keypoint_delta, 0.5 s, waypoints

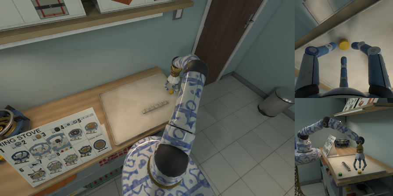R 194 747 675, 0 100 -1, -51 -1 -86, 45, tips 0 -31 147, 27 15 146, -27 15 147. Base. Camera 1601, 0 79 61, 100 0 0

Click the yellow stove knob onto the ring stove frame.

R503532500502500505497500497t500500500i500500500m500500500
